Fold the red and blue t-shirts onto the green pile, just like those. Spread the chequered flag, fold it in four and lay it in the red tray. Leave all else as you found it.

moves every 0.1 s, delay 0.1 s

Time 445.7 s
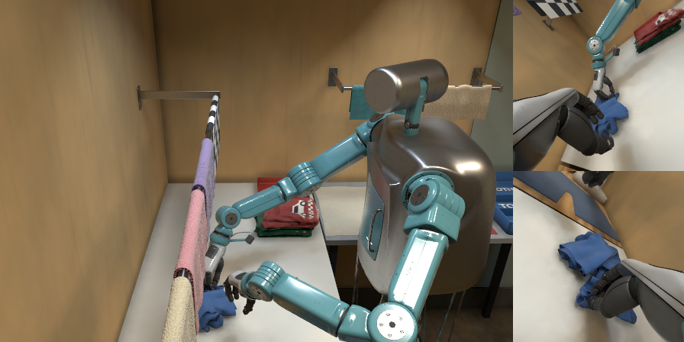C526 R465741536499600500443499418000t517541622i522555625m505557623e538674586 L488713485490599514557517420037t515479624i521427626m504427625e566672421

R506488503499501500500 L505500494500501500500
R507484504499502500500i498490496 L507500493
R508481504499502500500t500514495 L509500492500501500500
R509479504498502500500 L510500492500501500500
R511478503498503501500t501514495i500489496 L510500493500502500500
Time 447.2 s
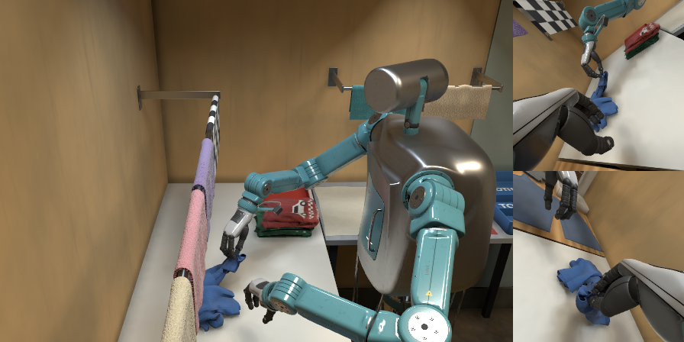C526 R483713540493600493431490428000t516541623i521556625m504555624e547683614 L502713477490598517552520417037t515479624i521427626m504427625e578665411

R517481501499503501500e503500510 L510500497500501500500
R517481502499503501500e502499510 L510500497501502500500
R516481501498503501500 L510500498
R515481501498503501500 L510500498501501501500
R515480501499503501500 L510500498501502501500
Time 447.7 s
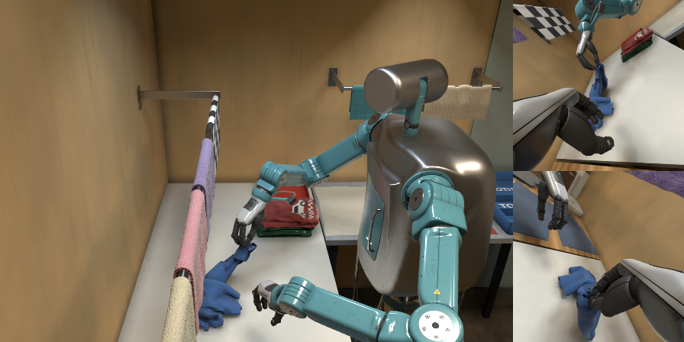C526 R492703541490599491427487433000t516541623i521556625m504555624e550683619 L507713476490598518550521416037t515479624i521427626m504427625e582662409

R515480500499503502500 L510501497
R515480500498503502500 L509500498500502500500
R515480500498503502500 L510500498500502500500
R515480501498503502500 L510500498501502500500
R514480500498503502500 L510500497501502500500
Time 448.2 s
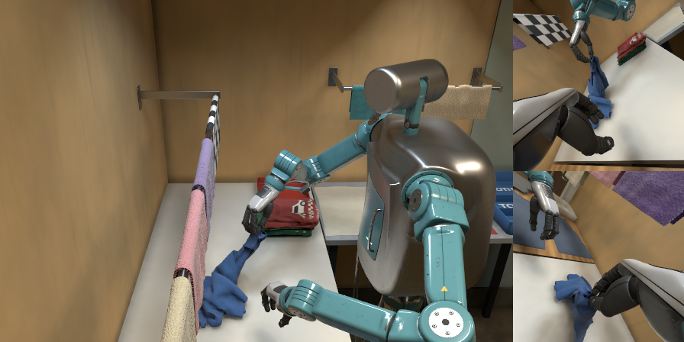C526 R500691541485598488424481438000t516542623i521556625m504555624e550684621 L513713474489598519547522414037t515479624i521427626m504427625e586658406

R514480500499503502500 L510500498501502500500
R514480500499503502500 L510501498501502500500
R514480501498502502500 L510500498501502501500
R513481500498502501500 L510500498501502501500
R512484500499502501500 L509500499500502500500
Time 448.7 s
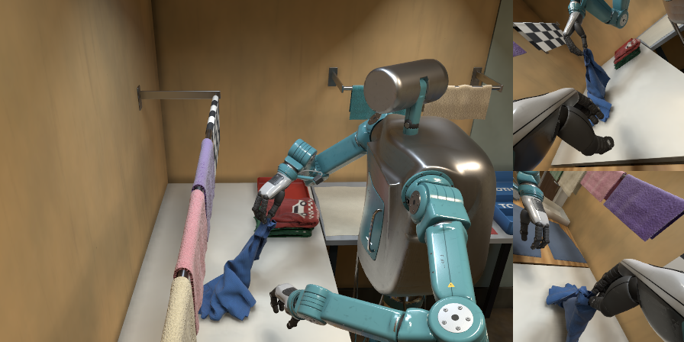C526 R507682541481597486422477442000t516542623i521556625m504555624e549683620 L518713473489597521544524413037t515479624i521427626m504427625e589654404

R510487500499502501500 L507500499500502500500
R506491500 L505500499
R504493500500501501500 L503500499
hold
hold
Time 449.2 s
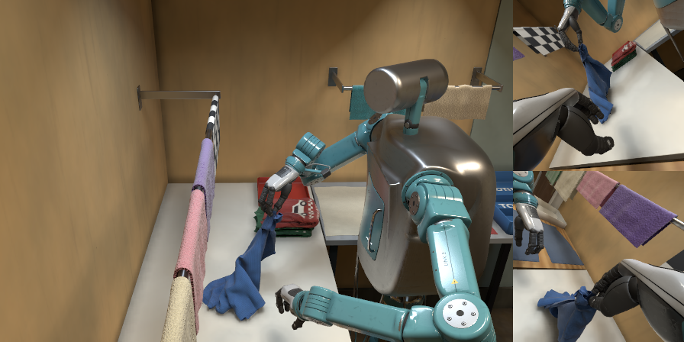C526 R510676541479597485421474444000t516542623i521556625m504555624e547682618 L520713473489597522542524412037t515479624i521427626m504427625e590651403

hold
hold
hold
hold
hold
hold
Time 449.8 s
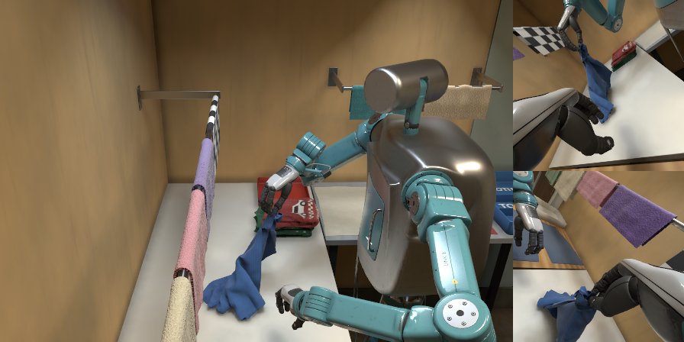C526 R510676541479597485421475444000t516542623i521556625m504555624e547682618 L520713473490597522542524412037t515479624i521427626m504427625e590651403

hold
R500498500 L500498500
R501494500e502494500 L500494500e501497501
R501489500e504489500 L500490500e503494502
R501484500e505485500 L501486500e503491502
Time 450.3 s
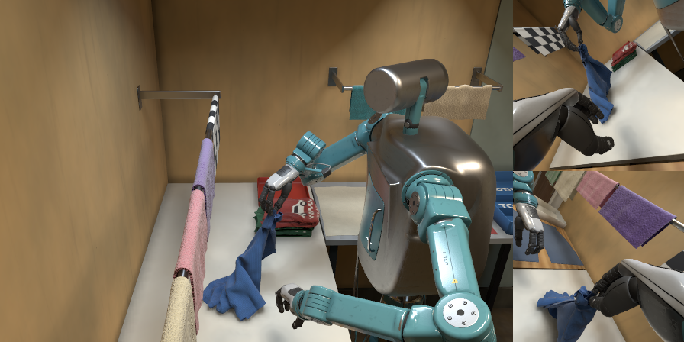C526 R510675541479597485421475444000t516542623i521556625m504555624e547681618 L520711473490597522542524412037t515479624i521427626m504427625e590651403

R500481500e505482499 L501482500e503488502
R499478500e505479499 L500478500e504485502
R500474500e503476499 L500474500e504483502
R501472500e502475498 L500473500e503482501
R500474500e502476499 L500474500e503482501
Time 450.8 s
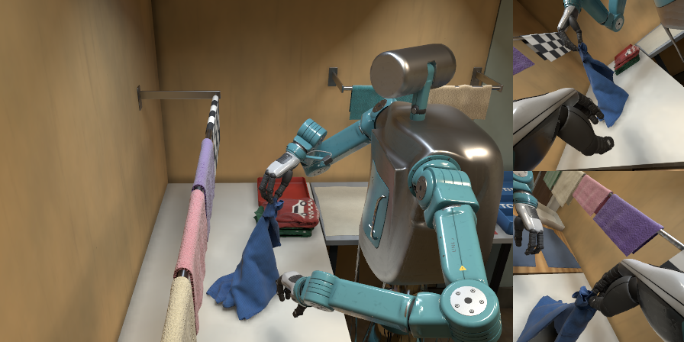C526 R511664541479597485421475444000t516542623i521556625m504555624e549670617 L521701473489597522542524412037t515479624i521427626m504427625e592644404

R500478500e504478500 L500477500e503483502
R500478500e504477500 L500477500e503483502
R500477500e504477500 L500477500e502482502
R500477500e503477500 L500478500e502482502
R500479500e504478501 L500480500e502483502
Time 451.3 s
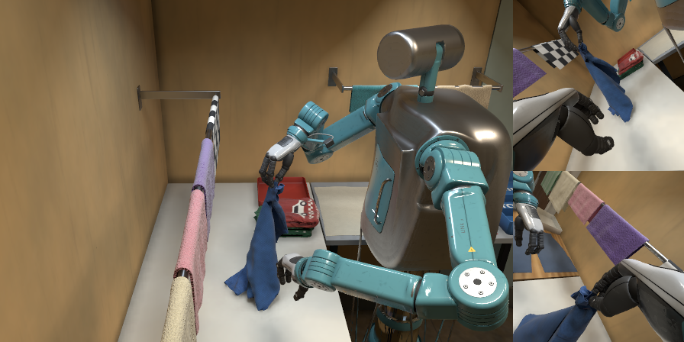C526 R511652541479597485421475444000t516542623i521556625m504555624e551658617 L521688473489597522542524412037t515479624i521427626m504427625e594634405

R500478500e503478501 L500478500e502483502
R500479500e503478501 L500479500e502483502
R500478500e503478500 L500478500e502482502
R500477500e503477500 L500477500e501481501
R500476500e502477500 L500476500e501480501
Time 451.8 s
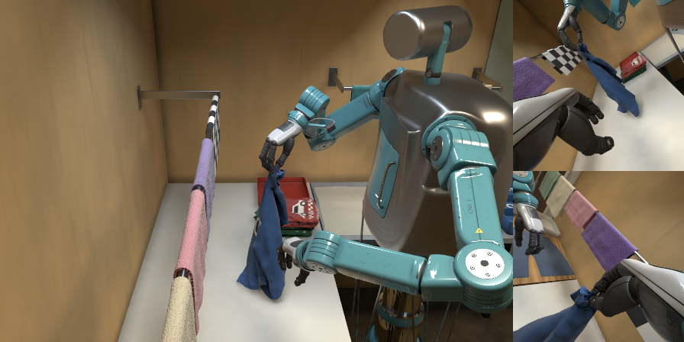C526 R511640541479597485421475444000t516542623i521556625m504555624e552646617 L521677473490597522542524412037t515479624i521427626m504427625e595625406

R500478500e503478500 L500479500e501481501
R500478500e503478500 L500479500e501482502
R499478500e503478500 L500478500e501481502
R500478500e502478500 L500477500e501480501
R500478500e502478500 L500478500e501481501
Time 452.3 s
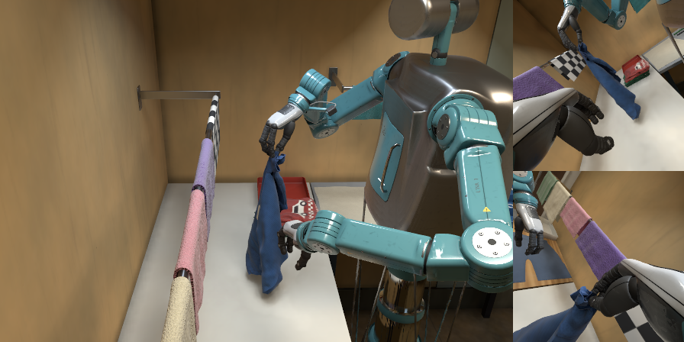C526 R511628541479597485421475444000t516542623i521556625m504555624e554634616 L521665473490597522542524412037t515479624i521427626m504427625e595615407

R500477500e501478500 L500478500e501481501
R500478500e502478500 L500479500e501482502
R500478500e502478500 L500478500e501481501
R500478500e502478500 L500478500e501481501
R500478500e501478499 L500478500e501481501
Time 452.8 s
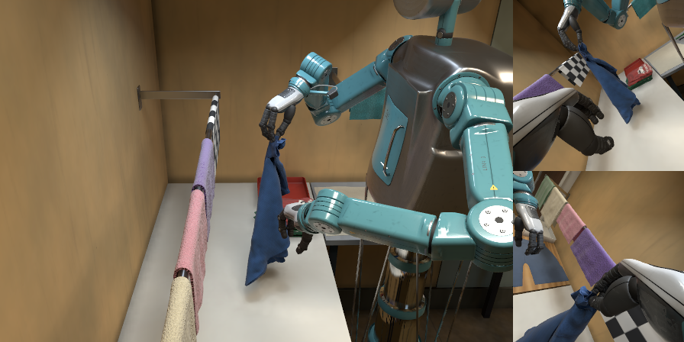C526 R511617541479597485421475444000t516542623i521556625m504555624e554622616 L521653473490597522542524412037t515479624i521427626m504427625e596605408

R500479500e501479499 L500479500e501482501
R500480500e502480499 L500480500e501482502
R500482500e504481500 L500483500e501483503
R500486500e504484501 L500486500e501486503
R500491500e503490501 L500491500e501493501
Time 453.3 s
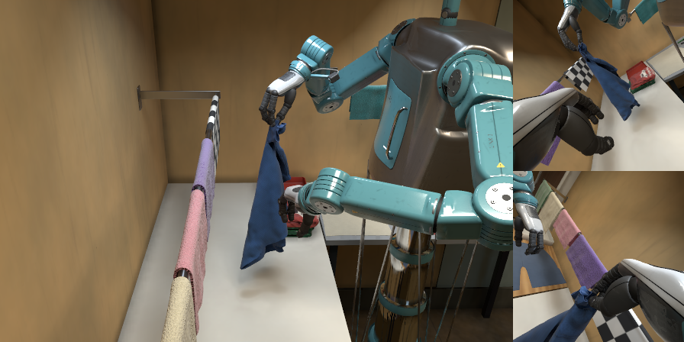C526 R510606541479597485421475444000t516542623i521556625m504554624e556611616 L520643473490597522542524412037t515479624i521427626m504427625e596595409

L500495500
hold
hold
hold
hold
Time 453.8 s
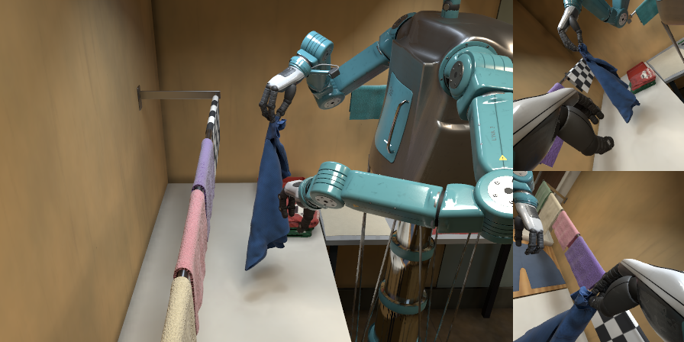C526 R510604541479597485421475444000t516542623i521556625m504554624e556609616 L521640473490597522542524412037t515479624i521427626m504427625e597593409

hold
L500500500
hold
hold
hold
hold
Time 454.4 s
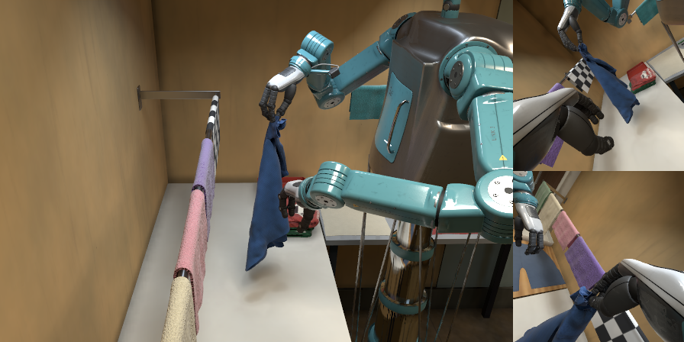C526 R510604541479597485421475444000t516542623i521556625m504554624e556609616 L521640473489597522542524412037t515479624i521427626m504427625e597593409

hold
hold
hold
hold
hold
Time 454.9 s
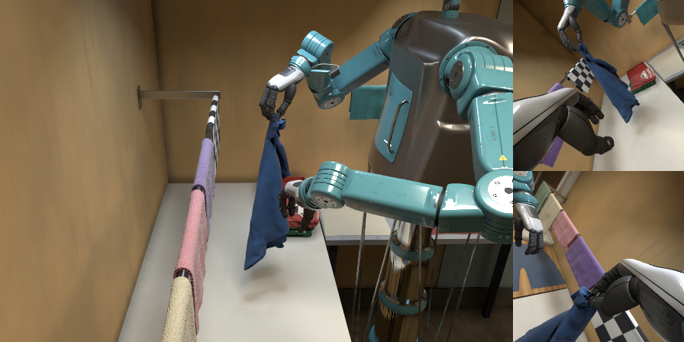C526 R510604541479597485421475444000t516542623i521556625m504554624e556609616 L521640473490597522542524412037t515479624i521427626m504427625e597593409

hold
hold
hold
hold
hold
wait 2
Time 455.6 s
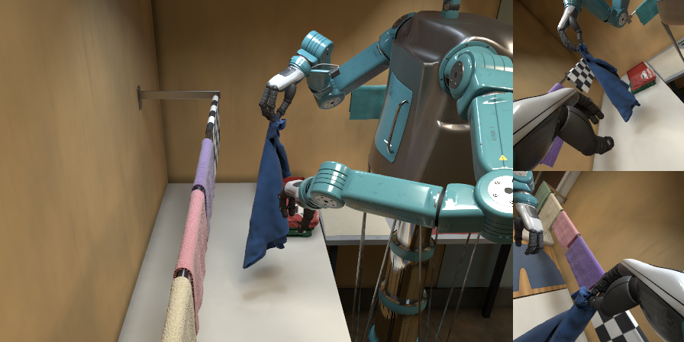C526 R510604541479597485421475444000t516542623i521556625m504554624e556609616 L521640473489597522542524412037t515479624i521427626m504427625e597593409

hold
hold
hold
hold
hold
hold
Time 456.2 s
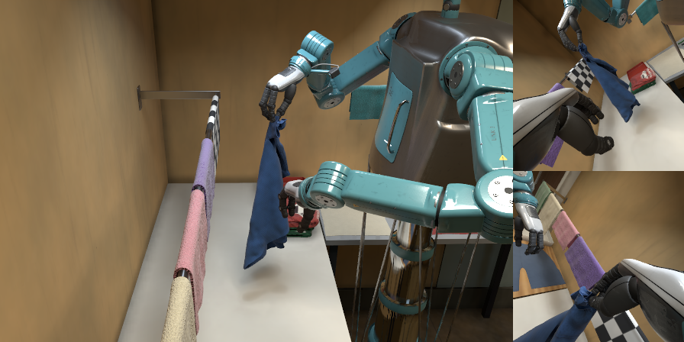C526 R510604541479597485421475444000t516542623i521556625m504554624e556609616 L521640473489597522542524412037t515479624i521427626m504427625e597593409

hold
hold
hold
hold
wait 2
R500500500500502500500 L500501501
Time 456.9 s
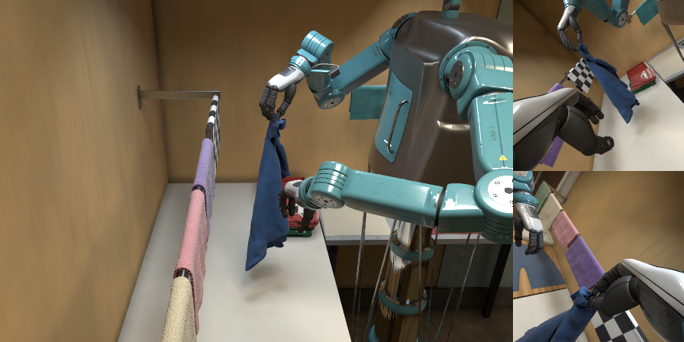C526 R510604541479597485421475444000t516542623i521556625m504554624e556609616 L521640473489597522542524412037t515479624i521427626m504427625e597593409

R501500501500504500500 L501502501501500500500
R501500501500506500500 L502503501
R502499500500508500500 L503504502501499501500
R502499500500512500500 L504506503502499501500
R502499501500514500500 L505507503502498501500
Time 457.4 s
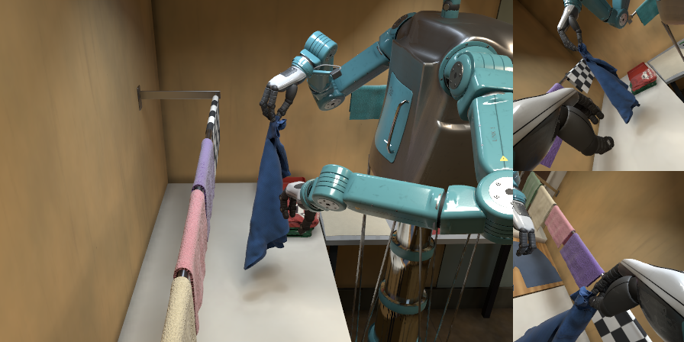C526 R511604541478597487415475453000t516542623i521556625m504555624e556609614 L521642474489597523542526413037t515479624i521427626m504427625e598594409

R502500501500515499500 L505508503502498501500
R502500502500516499500 L505508504502498502500
R502500501500516499500e494495489 L505508504503499502500
R502499501500516500500e490490493 L505508504502499501500
R502499501500516500500e488487494 L505508504502498501500
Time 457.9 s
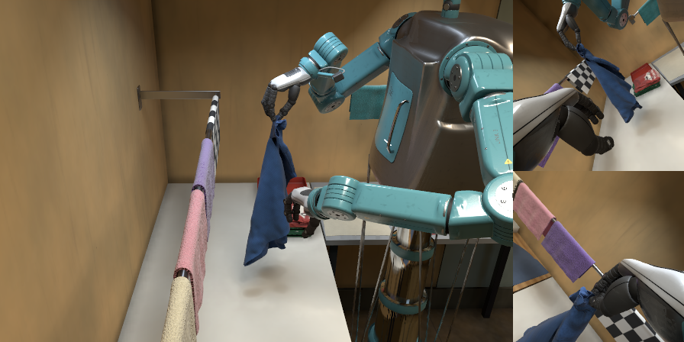C526 R512604542477597493405476479000t516542623i521556625m504554624e554609608 L524646476485595527544531415037t515479624i521427626m504427625e601595409

R502499500500515500500e485482496 L506509504502498501500
R503499499500513500500e471453512 L505508503502499501500
R502500501500512499500e466434519 L504507503502499501500
R500501504500514498500e471430513 L504507504502499501500
R501501503500515498500e478434500 L505507504502498502500
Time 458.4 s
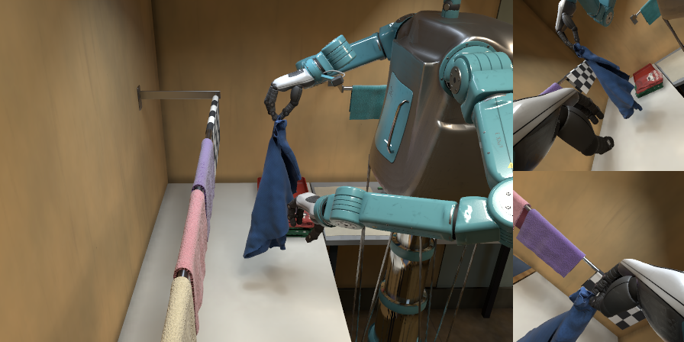C526 R513604543475597499403476503000t515542623i521556625m504554624e543591610 L526650478483594530546534418037t515479624i521427626m504427625e604597410

R502499502500516499500e484439492 L505508503502498502500
R502499502500516499500e490448486 L505508503502498501500
R502499502500516499500e494454483 L505508503502499501500
R502500502500516499500e497462482 L505509504503499501500
R501499501500516499500e499470480 L505508504503498502500
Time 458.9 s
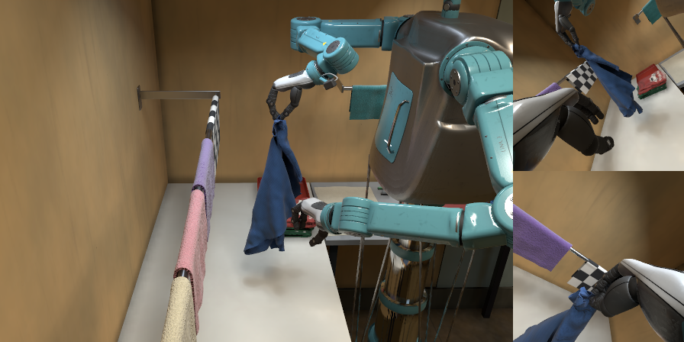C526 R514604544477597506408477530000t515542623i521556625m504554624e535562606 L529654480480592533547538420037t515479624i521427626m504427625e608600412

R501499501500516499500e500475482 L506508504502498502500
R502499501500516499500e502476481 L506508504502499501500
R502498501499516500500e503478481 L505508504502499501500
R502500501500516500500e503483482 L505508504502498501500
R502499501500515499500e503486484 L505508504502498502500
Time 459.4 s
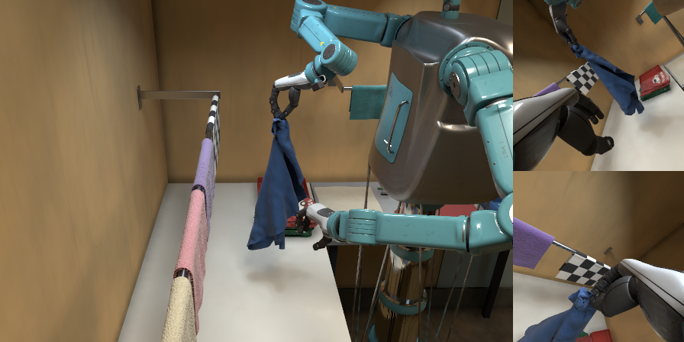C526 R515604545481597511420478556000t515542623i521556625m504554624e536548596 L531658482477590536548543424037t515479624i521427626m504427625e612604414

R502500501500515499500e503488485 L505508504502498502500
R501500501500516499500e503491485 L505509504502498501500
R501500502500516500500e503492487 L505508504503499501500
R501499502500515500500e504491486 L505508504503499501500
R502499501500514499500 L505507503502499501500
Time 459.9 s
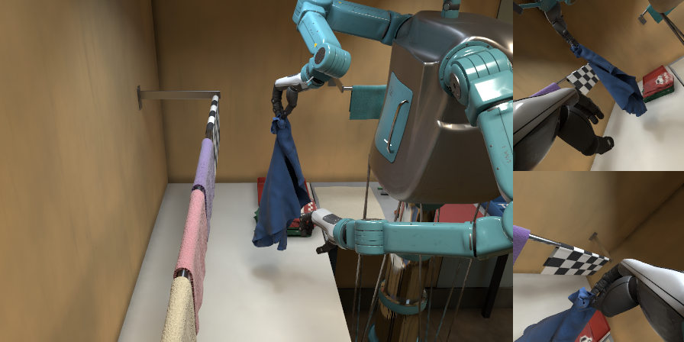C526 R516604546486598516439478576000t514542623i521556625m504554624e537542588 L534662484473588540549548427037t515479624i521427626m504427625e617608418

R502499501500512499500e503494491 L504506503501499501500
R501500501500509500500 L503505502501499501500
R500500501500506500500 L502504502
R500501500500504500500
R500500500
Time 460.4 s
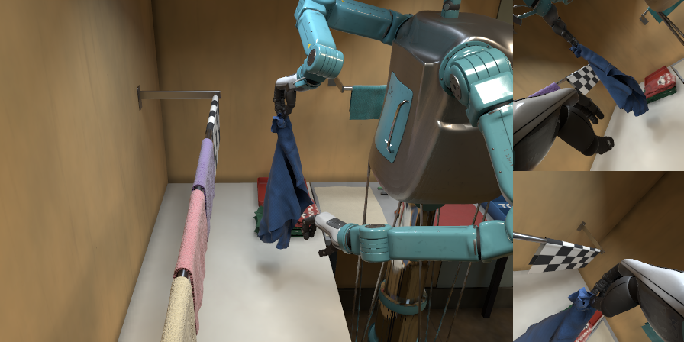C526 R516604547490598518453479586000t514542623i521555625m504555624e538540584 L536665485471587541550550429037t515479624i521427626m504427625e620611421

Re501497499
hold
hold
hold
hold
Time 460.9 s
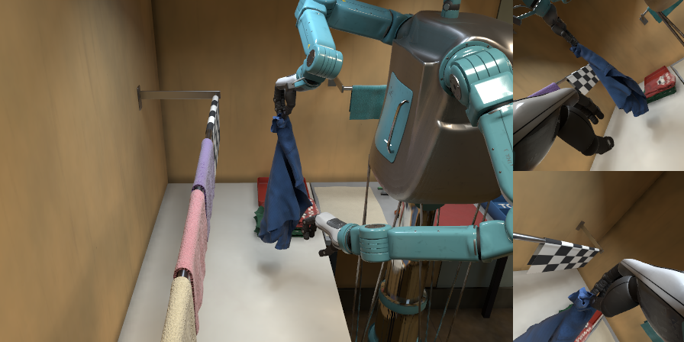C526 R517604547489598518454479586000t514542623i521555625m504555624e538540583 L536665485471587541550550429037t515479624i521427626m504427625e620611421

hold
hold
hold
hold
hold
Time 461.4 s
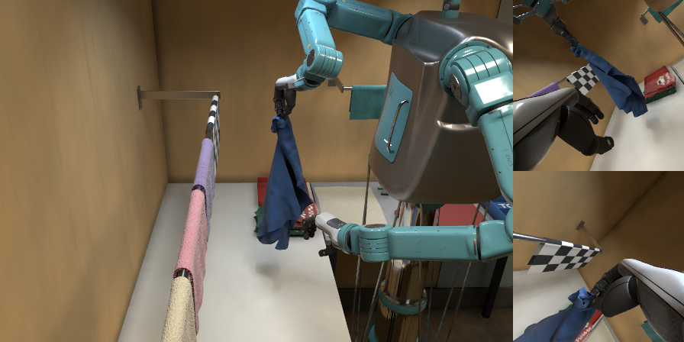C526 R516604547489598518454479586000t514542623i521555625m504555624e538540583 L536665485471587541550550429037t515479624i521427626m504427625e620611421

hold
hold
hold
hold
hold
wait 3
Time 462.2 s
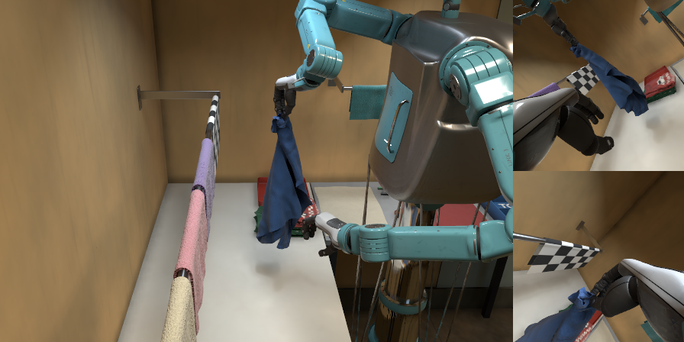C526 R516604547489598518454479586000t514542623i521555625m504555624e538540583 L536665485471587541550550429037t515479624i521427626m504427625e620611421

R500499500500498500500
R500498500500496500500 L500500500501500500500
R500497500500494500500 L500501501
R500497500501492501500e499500506
R501496500501489501500
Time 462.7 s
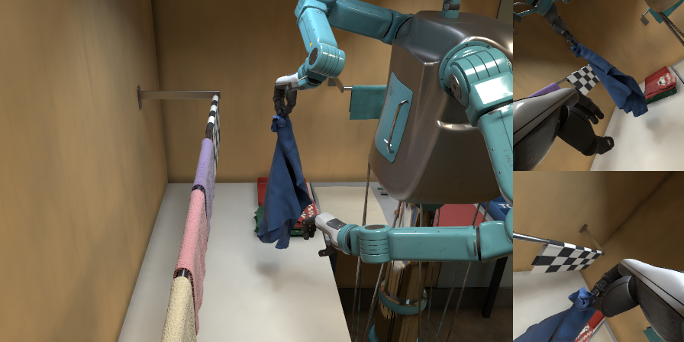C526 R516603547488598518448479583000t514542623i521555625m504555624e538539584 L536665486471586542550550429037t515479624i521427626m504427625e621612422

R501495501501487501500e499499510 L499500501501501501500
R500493500501485501500e502490510 L499501501
R501494500501484501500e505482508 L499502501
R501493500501484502500e508475506 L500502501500501501500
R501493501501485502500e509475506 L500501501501501501500
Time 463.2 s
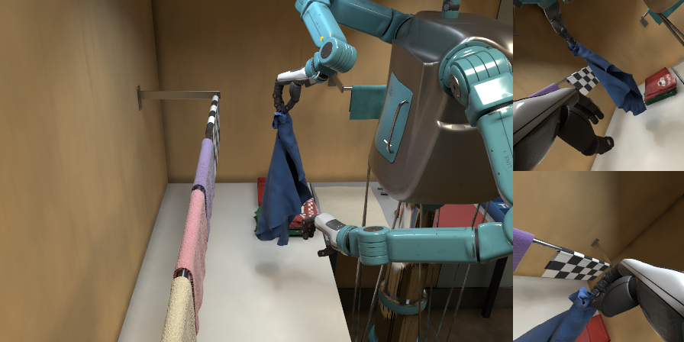C526 R517600547482597516429476566000t515542623i521556625m504554624e539535589 L535666486471586543548552429037t515479624i521427626m504427625e621613423

R500493501501485501500e507481509 L499501501
R500494500501485501500e505488512 L499502502501501500500
R500494501501485501500e504491514 L499502502
R501494501501485501500 L499502502
R501492500501484501500 L499502501501501501500
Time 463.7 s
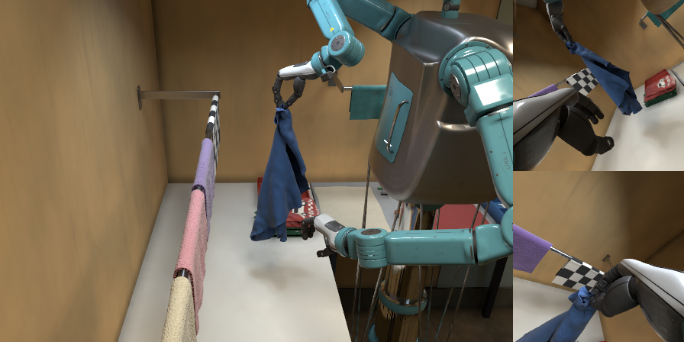C526 R516597547475596512415473544000t515542623i521556625m504554624e543526594 L535667487471585544547553429037t515479624i521427626m504427625e620614425

R501493500501484501500 L500502501
R500493501501485502500 L499502502
R500493501501485502500 L499502502501500500500
R500493501500485501500 L499503501504498499500
R500493501500486501500 L499503501508495497500
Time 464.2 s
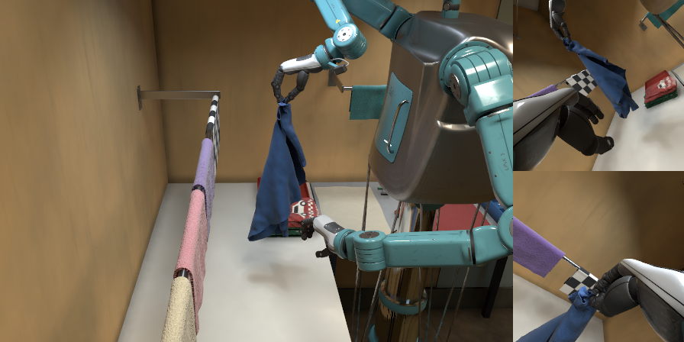C526 R517593547470595506406469518000t515542623i521556625m504554624e545523603 L534668488471584547546555430037t515479624i521427626m504427625e620616426

R501493501500486502500e507494520 L499503501511492496500
R501493501499486502500 L499504501511491495500
R500493501499486502500 L500504501511491495500
R500492502499487502500 L499504501512491495500
R500492502499487502500 L499505501512491495500
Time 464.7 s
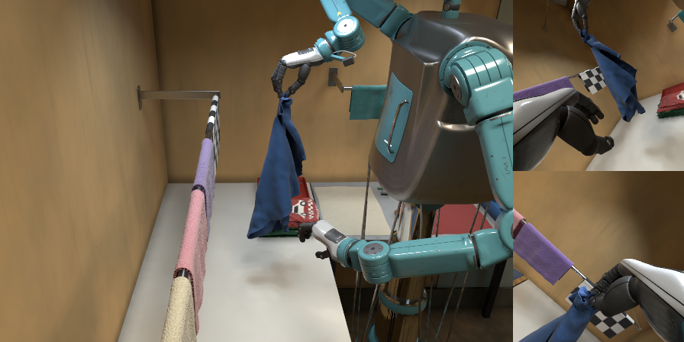C526 R517589547466594497406466494000t515542623i521556625m504554623e548521614 L534669489470576558559562449037t515479624i521427626m504427625e624621433

R500492501499487502500 L499505501512491495500
R500493501499486502500 L500505502512491495500
R500493501499487502500e510500523 L499505502511492496500
R500495501500492501500e507499514 L499503501507495497500
Re503499505
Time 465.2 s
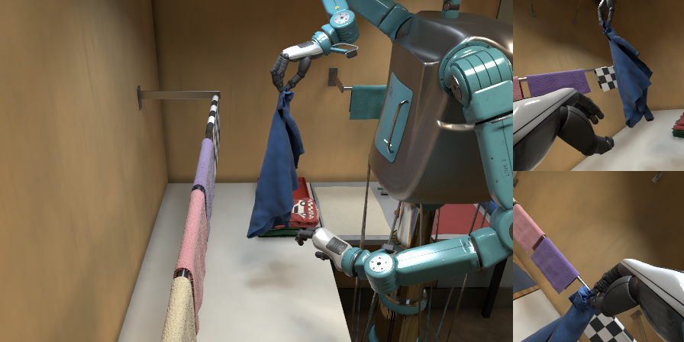C526 R517585547465593488411463473000t515542623i521556625m504554623e552522627 L533671490466565568571565473037t515479624i521427626m504427625e628625443

hold
hold
hold
R500497502499494501500 L500502502504496498500
R500494503499489502500 L500504502508493496500
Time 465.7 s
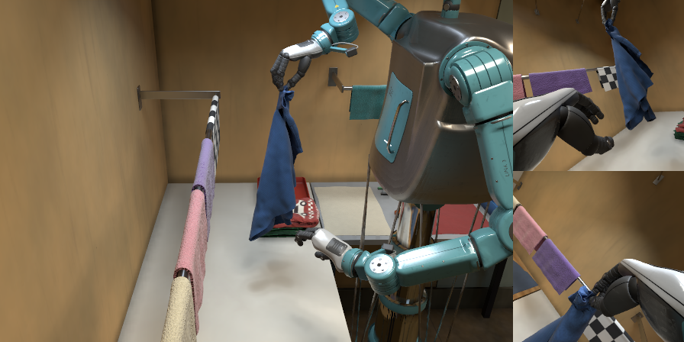C526 R517585547465593487412463472000t515542623i521556625m504554623e553522628 L533671490466565568572565474037t515479624i521427626m504427625e628626443

R500492503499487502500 L500505503511491495500
R500492502499486502500 L499506503512491495500
R500492501499486502500 L499506502512491495500
R499492502499486502500 L499505502512491495500
R499493502499487502500e513503517 L500505502512491495500e504503515
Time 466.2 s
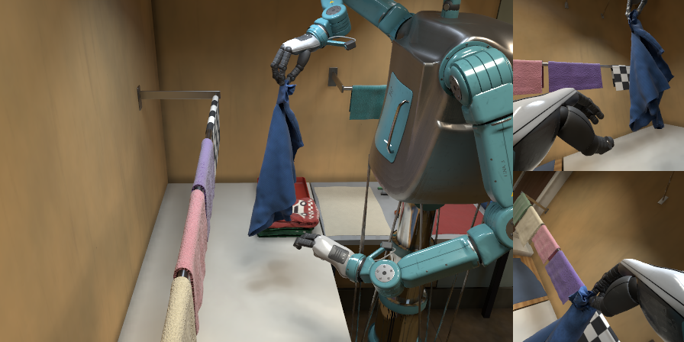C526 R517581548466591478423459452000t516542623i521556625m504554623e559525639 L533674491460554574580560499037t515479624i521427626m504427625e630628452

R500493502499487502500 L500505503511491495500
R500493502499486501500 L499505503511492495500
R499494502499486501500 L499505502511492495500
R499494502499486501500 L498504502510496494500
R499495502499485501500 L498504503508500494500
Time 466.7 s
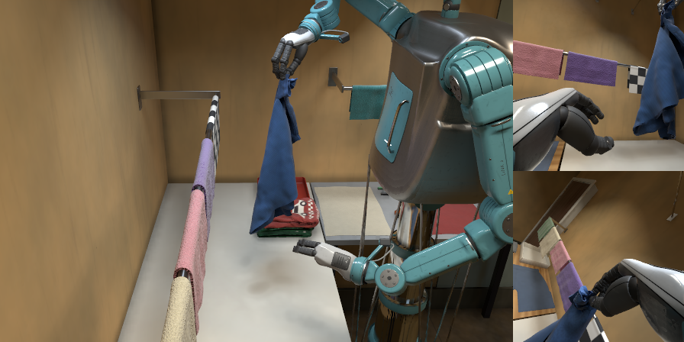C526 R516578549470590468438456435000t516542623i521556625m504554623e565526647 L532676493453542578583550523037t515479624i521427626m504427625e632630460

R500494501498484500500 L498504503507502494500
R499494501498484500500 L498505502507501493500
R499494501498485500500 L498504503507501493500e495501500
R499493501498485500500 L498503503507502494500e494502500
R499493502498484501500e503478481 L498504503507502494500
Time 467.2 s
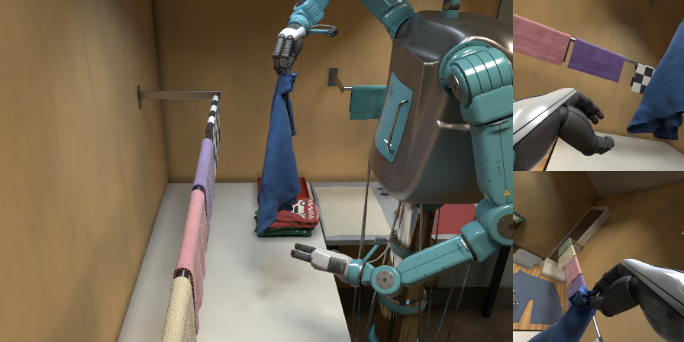C526 R516575549479588458458453422000t516542623i521556625m504553623e570518645 L531677495460536584589537527037t515479624i521427626m504427625e629631459

R499494502498484501500e497493490 L498505503508502493500
R499496502499484500500e493501495 L498504503508502493500
R499496502499485499500e491503494 L498504504507502494500e494502502
R499495502499485500500e490505495 L498504504507502494500e495503504
R499495501498484500500e488509497 L498504504507502494500
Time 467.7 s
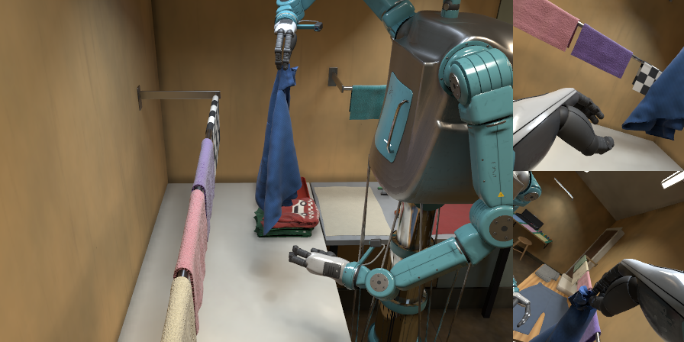C526 R516572550492587452482451415000t516542623i521556625m504553623e569512639 L530679497467528590594523527037t515479624i521427626m504427625e626631458

R499495502498484500500e486512498 L498504504507502493500
R498495502498485500500e485513498 L498504503507502493500
R498495502498485500500e485514498 L498504504507501494500
R499496501499486500500e485514497 L498503504507501494500
R500497501499488501500e487512496 L499503504506501495500
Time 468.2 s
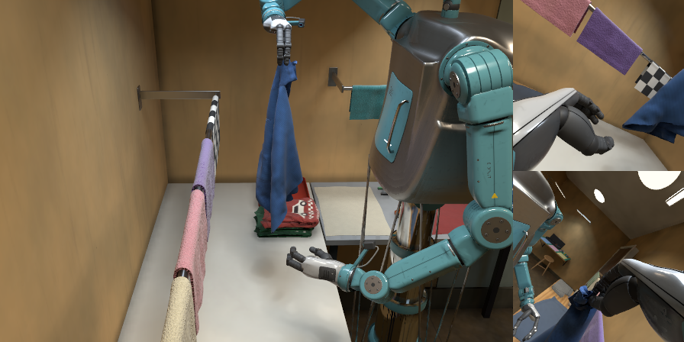C526 R516569551505585448507448415000t516542623i521556625m504553623e562518637 L530681499472520594596508526037t515479624i521427626m504427625e622632458

R500497501499490501500 L499503503504502496500
R499498500499492500500e492509497 L499502502503501497500
R499498500499495500500 L499501501502501498500
hold
R500499500500499500500
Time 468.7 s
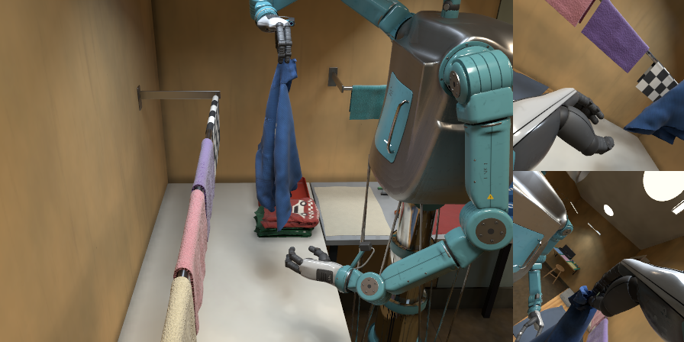C526 R516568551512585448519447417000t516542623i521556625m504553623e557523636 L529682500476515596597500524037t515479624i521427626m504427625e619632457

L501500500
hold
R500500500
hold
hold
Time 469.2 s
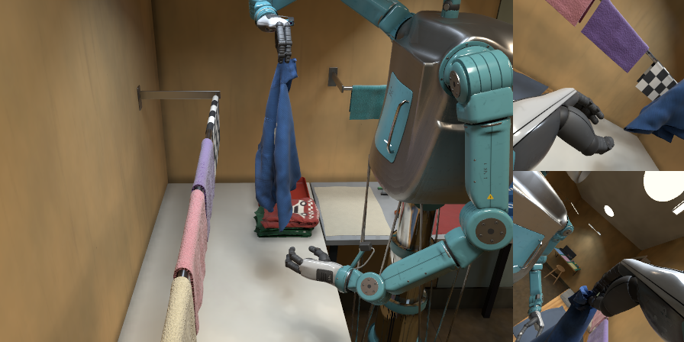C526 R516568551513585449520447417000t516542623i521556625m504553623e557523635 L529682500476515596597500524037t515479624i521427626m504427625e619632457

hold
hold
hold
hold
hold
